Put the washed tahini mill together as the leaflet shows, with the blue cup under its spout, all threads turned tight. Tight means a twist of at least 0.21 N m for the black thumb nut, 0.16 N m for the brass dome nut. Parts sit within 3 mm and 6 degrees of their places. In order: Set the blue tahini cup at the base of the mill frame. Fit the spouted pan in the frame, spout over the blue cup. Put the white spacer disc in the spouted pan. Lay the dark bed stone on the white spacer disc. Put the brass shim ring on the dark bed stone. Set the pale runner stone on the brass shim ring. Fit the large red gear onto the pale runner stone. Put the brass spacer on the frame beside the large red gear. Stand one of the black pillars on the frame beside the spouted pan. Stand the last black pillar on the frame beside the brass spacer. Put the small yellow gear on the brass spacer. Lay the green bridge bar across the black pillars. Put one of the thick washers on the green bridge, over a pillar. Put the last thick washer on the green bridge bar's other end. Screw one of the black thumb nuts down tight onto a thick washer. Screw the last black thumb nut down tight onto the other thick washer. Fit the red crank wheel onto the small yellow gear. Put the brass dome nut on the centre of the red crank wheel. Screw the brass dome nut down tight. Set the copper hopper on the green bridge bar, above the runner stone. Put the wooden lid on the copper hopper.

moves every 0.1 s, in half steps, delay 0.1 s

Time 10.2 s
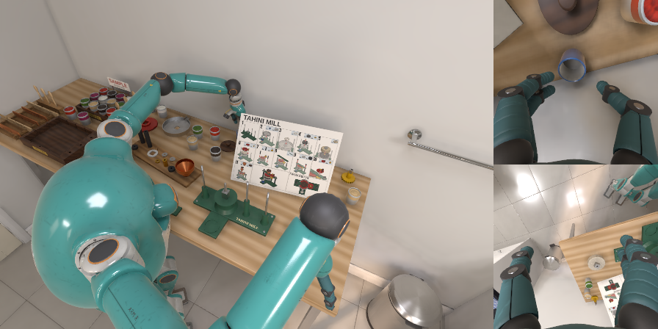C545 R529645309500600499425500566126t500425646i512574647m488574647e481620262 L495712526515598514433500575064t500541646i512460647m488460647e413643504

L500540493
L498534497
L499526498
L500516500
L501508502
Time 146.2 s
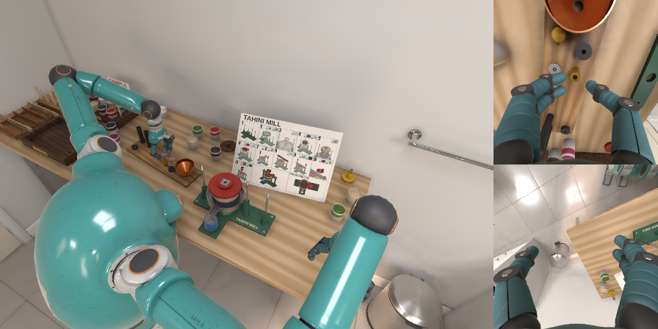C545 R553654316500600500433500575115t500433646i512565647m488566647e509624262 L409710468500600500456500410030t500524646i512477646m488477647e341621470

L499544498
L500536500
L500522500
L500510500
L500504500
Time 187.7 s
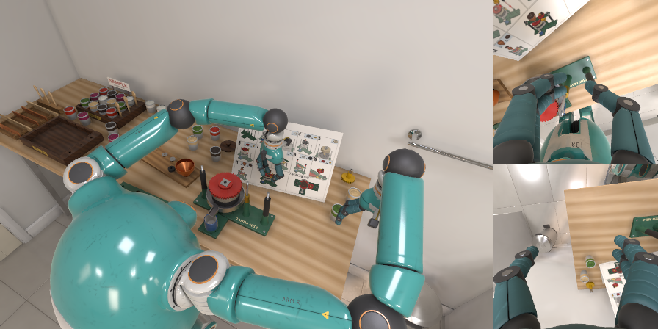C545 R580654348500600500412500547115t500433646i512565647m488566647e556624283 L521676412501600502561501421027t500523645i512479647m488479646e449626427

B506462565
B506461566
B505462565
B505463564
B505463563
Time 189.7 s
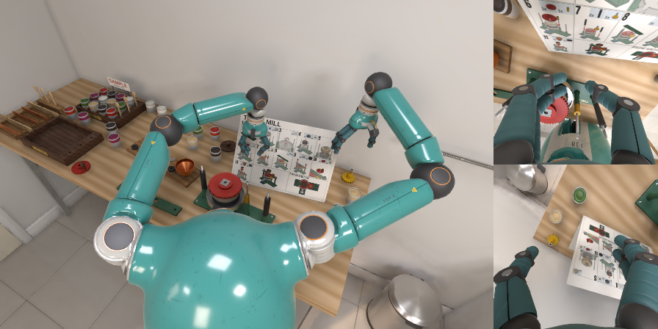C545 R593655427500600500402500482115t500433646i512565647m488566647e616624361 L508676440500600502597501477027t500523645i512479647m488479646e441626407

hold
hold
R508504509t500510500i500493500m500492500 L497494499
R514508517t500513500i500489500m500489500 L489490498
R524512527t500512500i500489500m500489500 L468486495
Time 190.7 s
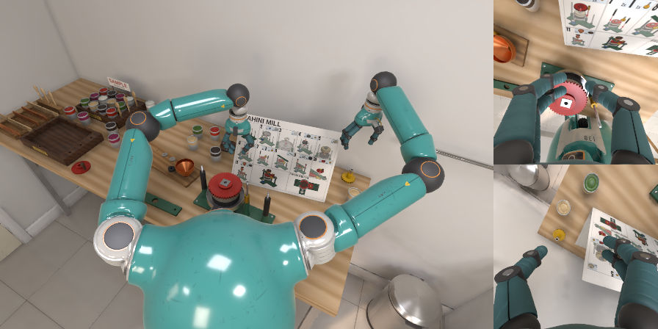C545 R603659439499600500402499482082t500448646i512547647m488547647e613626369 L490672437500600503598501478027t500523645i512479647m488479646e422623407

R544542554502502499500t500509500i500489500m500488500 L381492482498496501500
R539550546t500509500i500488500m500488500 L380494480
R533558538t500508500i500488500m500488500 L378492481498496501500
R528566530t500510500i500494500m500494500 L378492481e400498445
R520576523t500512500i500495500m500495500 L378494481498496501500e405498439
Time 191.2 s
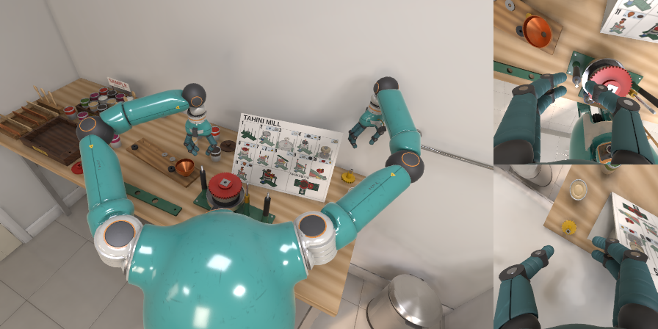C545 R614672452499600500401499483055t500459646i512531647m488531647e609631380 L457670432500600502598500482027t500523645i512479647m488479646e391624399

R514582517t500512500 L381494482e412504434
R511584512t500505498i500493498m500493498 L381494482498496501500e419508432
R508574512t500503500i500499500m500499500 L378490481e425502423
R506566508t500502500 L377494480498496501500e434504421
R506554505 L378494481e444502422
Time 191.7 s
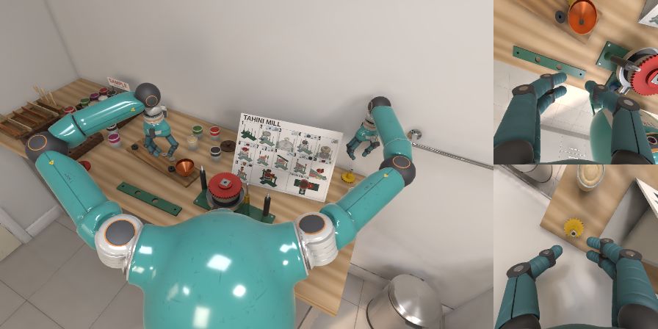C545 R618693457500600500401499483035t500471645i512524646m488523646e608640383 L424668427500600501599500485027t500523645i512479647m488479646e367624380

R506542505i500501500 L379492483500496500500
R503532505 L378494481498496501500
R501514502 L380492480498496501500
R500504500 L381492482
L391494482500498500500
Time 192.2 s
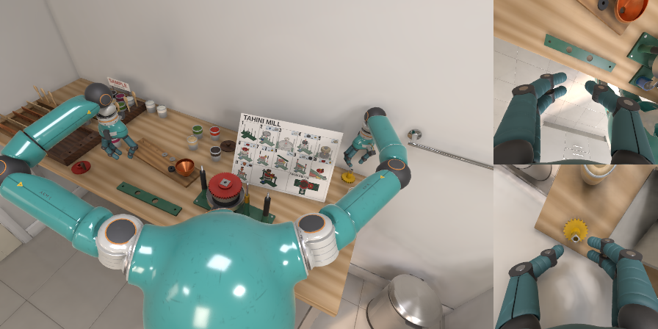C545 R619704458500600500401500483035t500473646i512525647m488525647e608644384 L391666422500600500599500488027t500523645i512479647m488479646e354625359

L405494485
L432496489499498503500
L458498495
L482500498
L494500499500498500500
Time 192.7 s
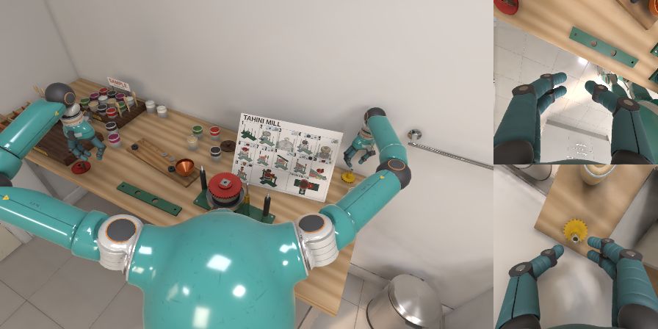C545 R619704458500600500401500483035t500473646i512525647m488525647e608644384 L368665418500600500599500490027t500523645i512479647m488479646e351626348

L500500500
L501500502500500500500
hold
hold
hold
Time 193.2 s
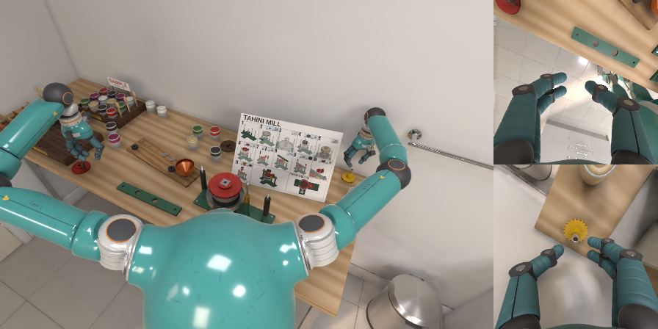C545 R619704458500600500401500483035t500473646i512525647m488525647e608644384 L368665418500600500600500490027t500523645i512479647m488479646e350626348

R502510499499504498500
R503522501499508498500
R503536501500512500500 L500500500
R503544501500514500500
R500550500500510500500e499514503
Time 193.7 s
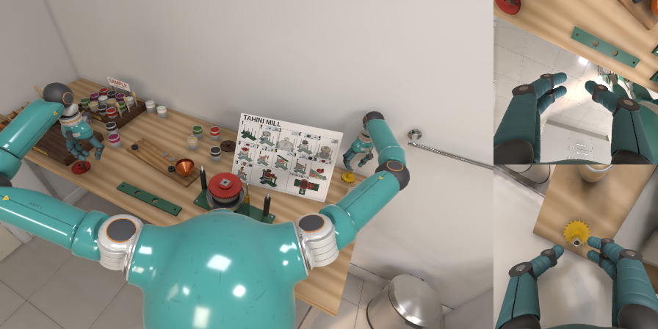C545 R619709458500600500400500490035t500473646i512525647m488525647e608646384 L368665418500600500600500490027t500523645i512479647m488479646e351626348

R500548500e499512503
R500542500
R502536499
R501522502
R500512500
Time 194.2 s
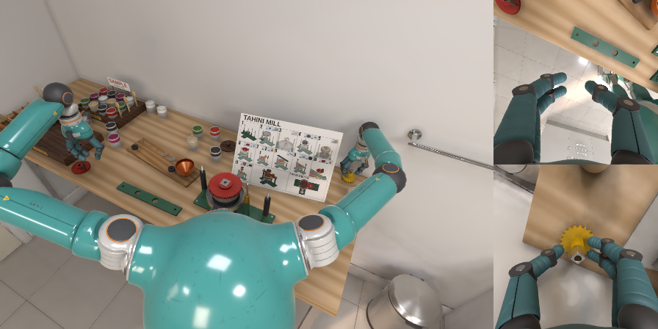C545 R620721458500600500400500493035t500473646i512525647m488525647e608650385 L368665418500600500600500490027t500523645i512479647m488479646e350626348

hold
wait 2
Rt500505500i500495500m500494500
hold
Rt500505500i500495500
Rt500505500i500495500m500494500
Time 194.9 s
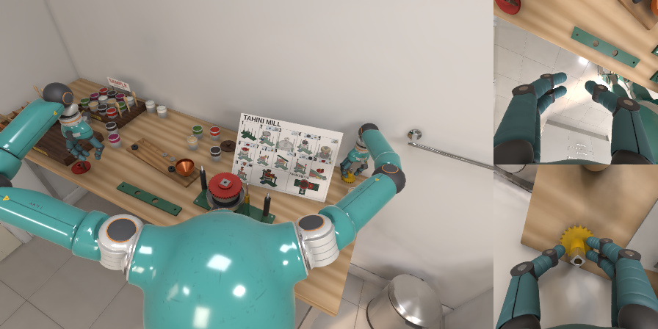C545 R620722458500600500400500493029t500476646i512522647m488522647e608651385 L368665418500600500600500490027t500523645i512479647m488479646e350626348

Rt500505500i500495500m500494500
Rt500505500i500495500m500494500
Rt500505500i500495500m500494500
Rt500505500i500495500m500494500
Rt500500499i500495500m500499499
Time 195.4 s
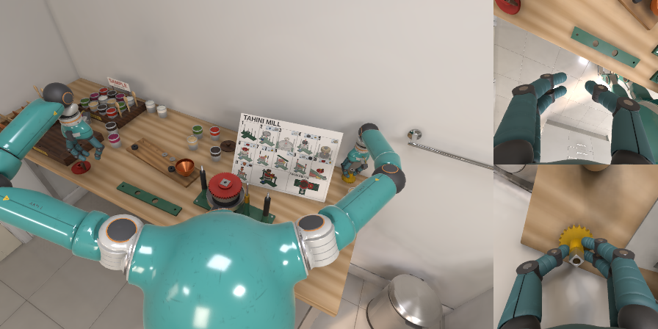C545 R620722458500600500400500493016t500483646i512516647m488515647e608651385 L368665418500600500600500490027t500523645i512479647m488479646e350626348

Ri500494500
Rt500506498i500497499m500494498
Rt500513496i500494497m500490497
Rt500515495i500494496m500488496
Ri500493496
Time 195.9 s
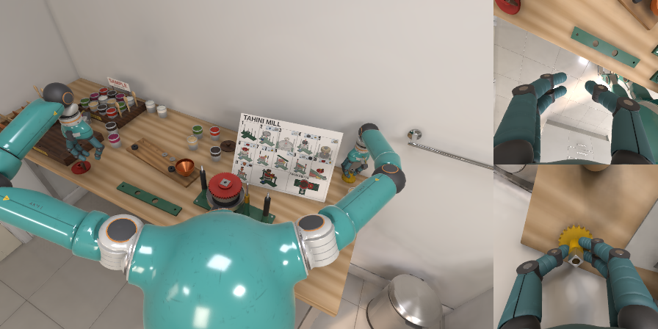C545 R620722458500600500400500493012t500484646i512512647m488514647e608651385 L368665418500600500600500490027t500523645i512479647m488479646e350626348

Ri500493497
hold
hold
R500496500
R500490500
R498482501
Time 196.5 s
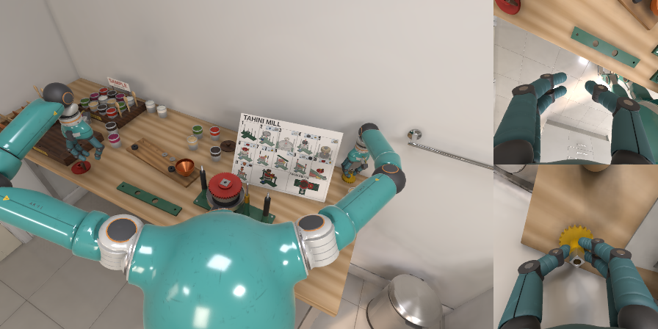C545 R620721458500600500400500493011t500485645i512512646m488514647e608651385 L368665418500600500600500490027t500523645i512479647m488479646e350626348

R497470499
R495450496
R492430496t500513494i500492497m500487495
R486410493t500515494i500491497m500486495
R480398492t500516493i500490496m500484494
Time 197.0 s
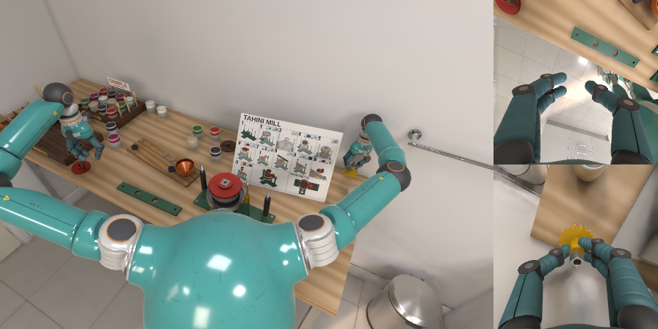C545 R618708458500600500400500493011t500485645i512512646m488514647e609646384 L368665418500600500600500490027t500523645i512479647m488479646e350626348

R479388490500498500500e499452491
R479386490e494452495
R474388491498498501500e489458498
R469392487498498501500
R459398482500496500500
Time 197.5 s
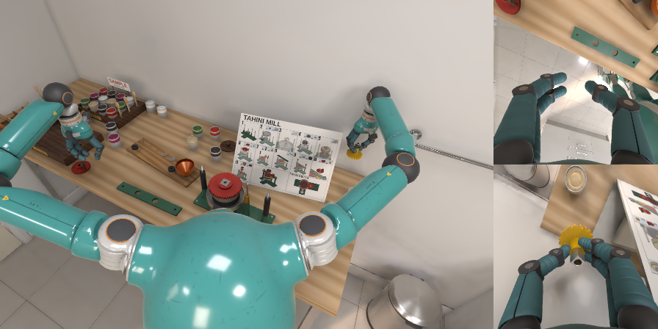C545 R612678455500600500400500492010t500485645i512512646m488514647e608634381 L368665418500600500600500490027t500523645i512479647m488479646e351626348

R448406477500496500500
R434426470498494501500
R419448466498494501500
R408474461500492500500
R400492457501492502500e509490482
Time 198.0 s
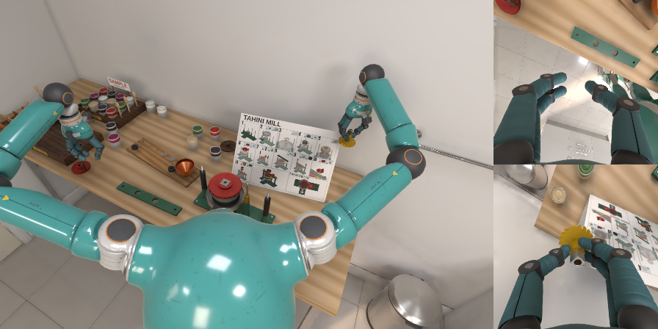C545 R594658447501600500401501487010t500485645i512512646m488514647e608627379 L368665418500600500600500490027t500523645i512479647m488479646e350626348

R396504455499492503500e505490487
R392510455498490501500e499494498
R391512453498490501500e495496506
R391512453499492503500e490498514
R392512455499492503500e485494520
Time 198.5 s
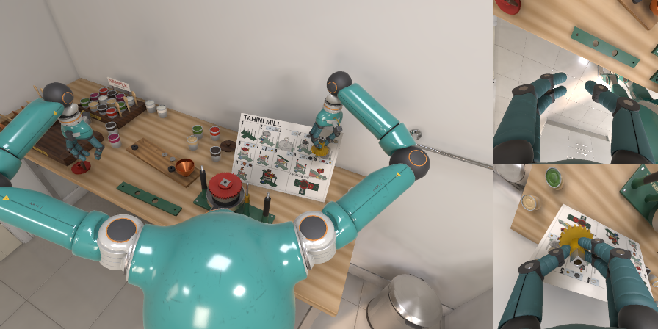C545 R566659434501600500402501478010t500485645i512512646m488514647e608625377 L368664418500600500600500490027t500523645i512479647m488479646e350626348

R392512455498490504500
R392510455498490504500
R391512453498492501500
R391512453498492501500
R394510454499490503500e449488547
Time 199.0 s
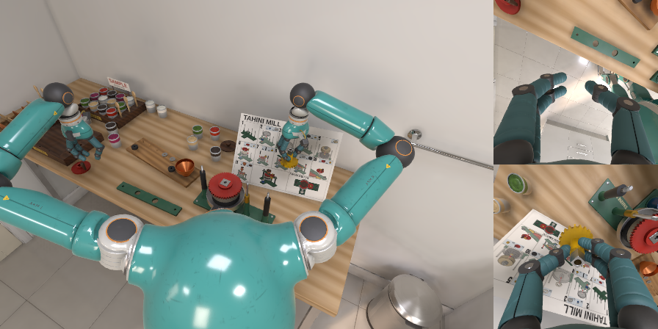C545 R537662421500600499405500470010t500485645i512512646m488514647e602623385 L368665418500600500600500490027t500523645i512479647m488479646e350626348

R394510454499490503500e441484548
R394510454499492503500e432484549
R400510457498492501500e432488546
R415508464500492500500e434488538
R439508474
